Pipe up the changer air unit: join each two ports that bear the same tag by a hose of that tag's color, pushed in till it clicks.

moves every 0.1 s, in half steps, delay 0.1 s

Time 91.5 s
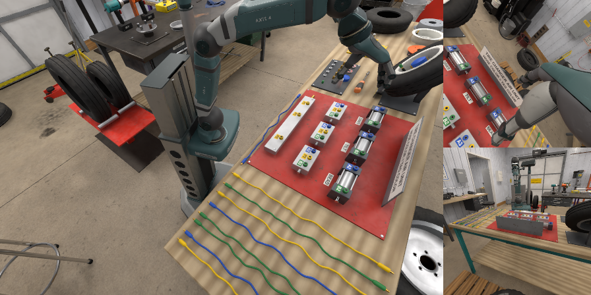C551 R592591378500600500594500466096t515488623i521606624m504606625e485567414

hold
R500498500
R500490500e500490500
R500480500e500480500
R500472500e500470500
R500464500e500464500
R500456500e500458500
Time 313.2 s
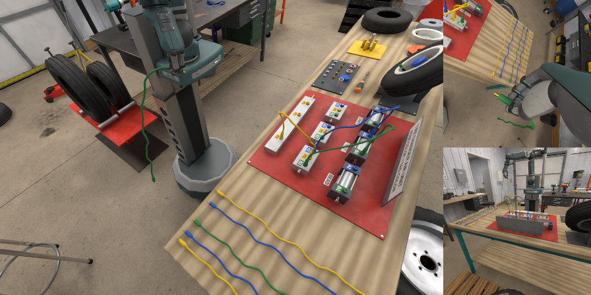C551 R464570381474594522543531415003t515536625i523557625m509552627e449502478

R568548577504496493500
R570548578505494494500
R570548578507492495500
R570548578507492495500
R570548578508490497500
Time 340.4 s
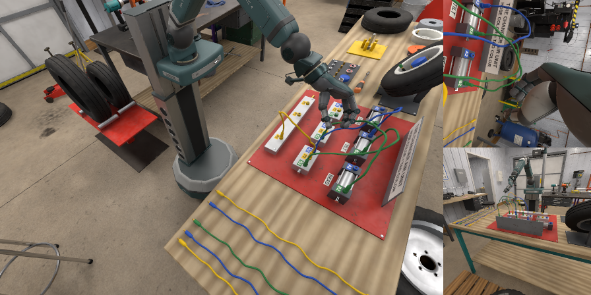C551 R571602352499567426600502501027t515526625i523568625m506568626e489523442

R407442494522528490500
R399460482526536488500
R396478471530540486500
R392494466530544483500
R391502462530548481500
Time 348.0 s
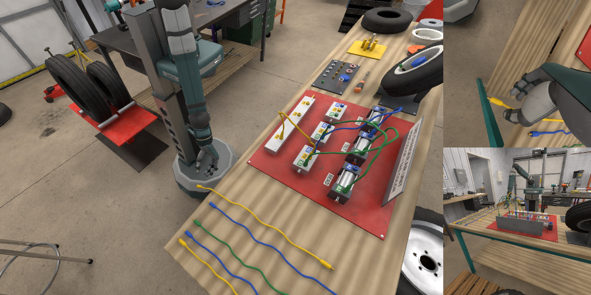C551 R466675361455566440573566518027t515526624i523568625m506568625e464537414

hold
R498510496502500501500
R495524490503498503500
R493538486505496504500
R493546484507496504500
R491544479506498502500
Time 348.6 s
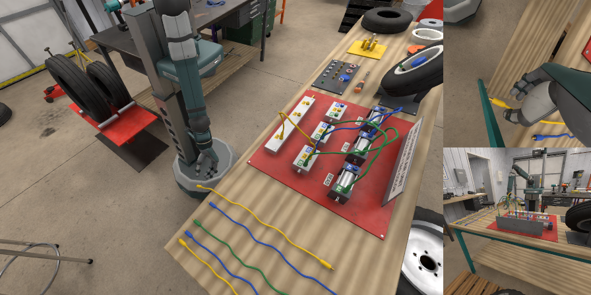C551 R465680359455567440572566520027t515526624i523568625m506568625e464541411

R491536477503498503500
R494524476
R495514478
R496510483500502500500
R498506487
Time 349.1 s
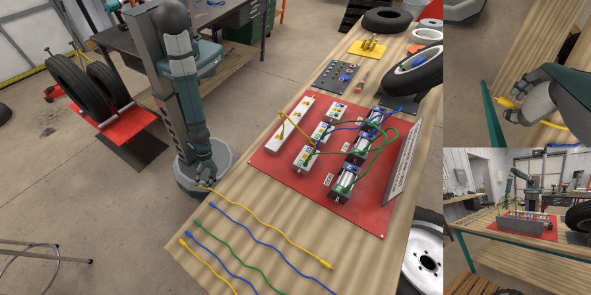C551 R463688354455568442570567523027t515526624i523568625m506568625e463550406

hold
hold
R500500500t500505500i500495500m500496500
hold
Ri500495500m500496500
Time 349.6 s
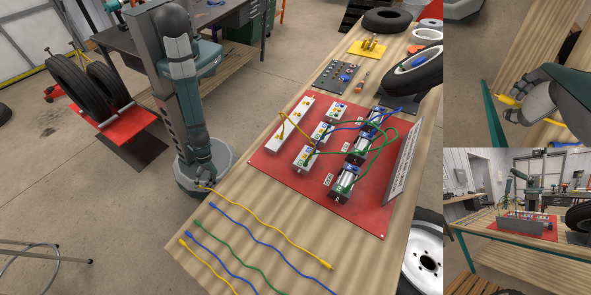C551 R463689352454568442571567523026t515526624i523567625m506567625e463551405

Rt500504500i500495500m500496500
Ri500495500m500496500
Rt500503500i500495500m500496500
Rt500503500i500495500m500496500
Rt500504500i500495500m500496500
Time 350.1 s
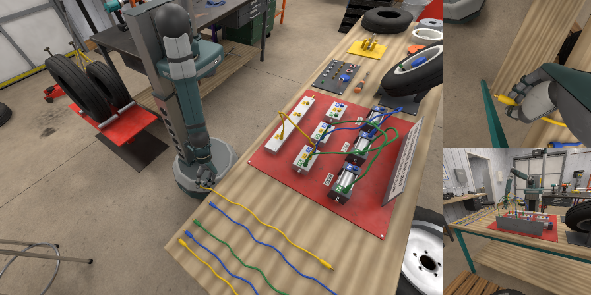C551 R463689352454568442571567523012t515532624i524559626m506561625e463551405

Rt500499500i500499499m500496500
Ri500500499m500496500
Rm500496501
Rm500496500
Rt500502500m500500499
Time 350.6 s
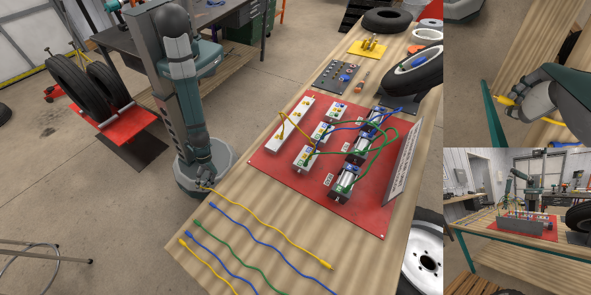C551 R463689352454568442571567523009t515532624i524558625m506555625e463551405

Rt501508498i499497499m500498498
Rt501513496i499494498m500496497
Ri499495498m500496498
Rt501510497
hold
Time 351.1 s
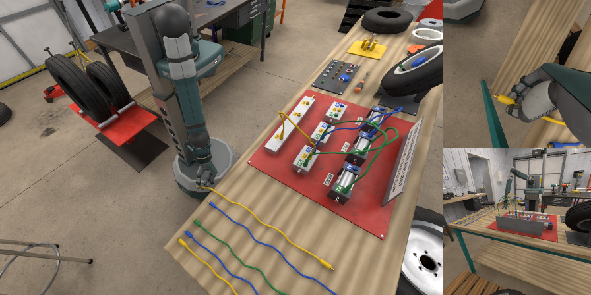C551 R463689352454568442571567523005t515535624i524557625m507553624e463551405

hold
Rt502510497i499495499
Rt502511497m499496499
Ri499494498m499496498
Rt502512497m499495498
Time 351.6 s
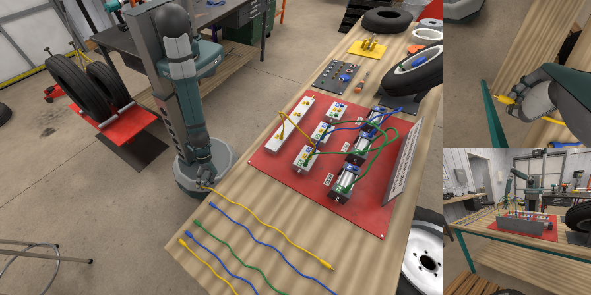C551 R463689352454568442571567523005t515535624i524558625m507553624e463551405

Rt502512496i499493498
Rm500495498
R500496500t502516495i498492498m500493497
R499476502t503522492i497488496m499490495
R499450502t503523491i497488495m499489495
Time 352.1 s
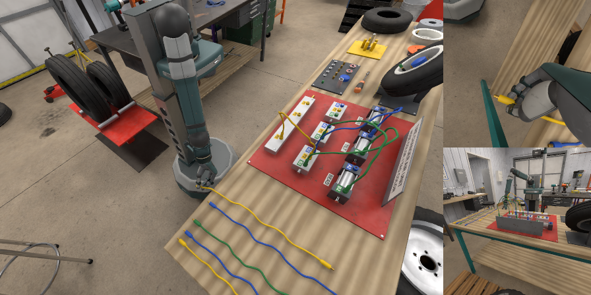C551 R463689352454568442571567523004t515535624i524557625m506553625e463551406

R497420503t503524490i498487494
R496400505t504524490
R495392503500502500500t504525490i498487495m499489494
R495392503501504498500
R496392505501506498500i497487495
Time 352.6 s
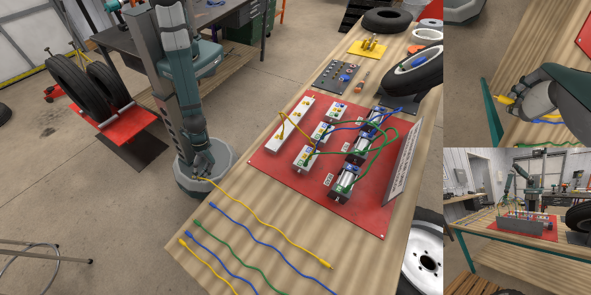C551 R463668353454568442571567522003t514536624i524556625m506552625e461534415

R496390507500510497500
R495392512500516494500
R497392516499520492500
R500394518499526492500
R502394520499532489500
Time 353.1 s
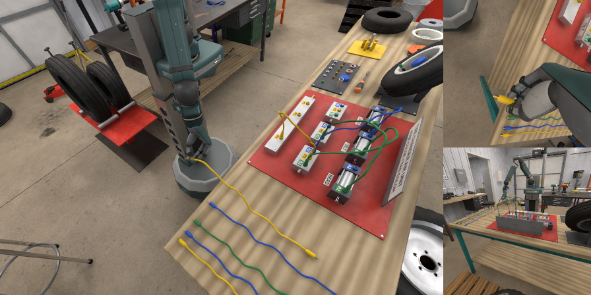C551 R462639356451569447575564514003t514536624i525556625m506552625e457517434

R502396525499538486500
R502396528499542483500
R502396531498546480500
R504396532498548480500
R504396532498548480500
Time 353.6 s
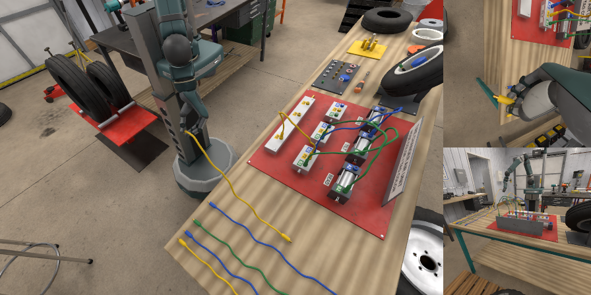C551 R463611363446576465584553485003t514536624i525556625m506552625e453506455

R502396531500548479500
R502396531498550477500
R501398533498550477500
R501396533498548477500
R501398533500548476500
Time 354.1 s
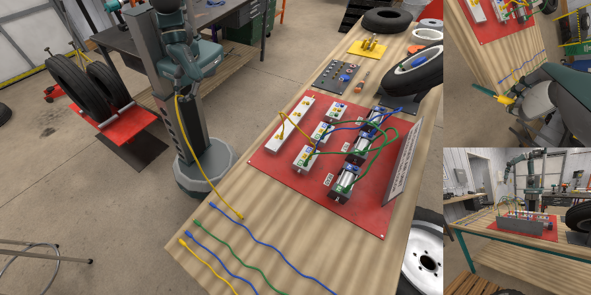C551 R464584373452586487578535448003t514536624i525556625m506552625e450502475

R499404528500546479500
R499416526501540480500
R499436520500530484500
R498458514499520489500
R498480506500510494500
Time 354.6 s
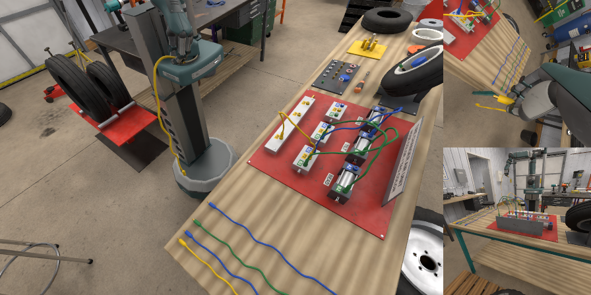C551 R465561381466594502558522422003t514536624i525556625m506552625e447502488

R499494502
R498500499
R498500499500500500500
hold
hold
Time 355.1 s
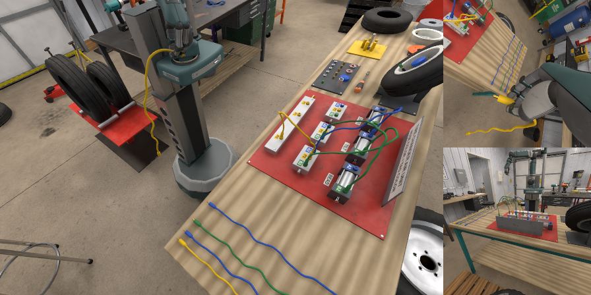C551 R465559382469595503555521419003t514536624i525556625m506552625e447502489

hold
hold
hold
hold
hold
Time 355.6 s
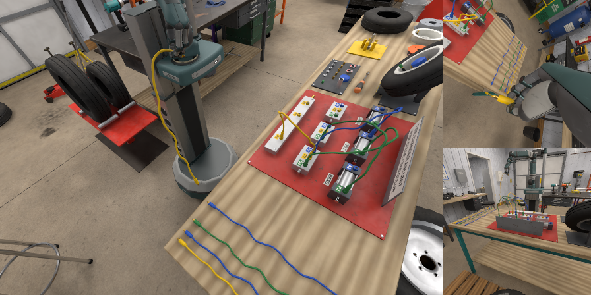C551 R465559382469595503555521419003t514536624i525556625m506552625e447502489

hold
hold
hold
hold
hold
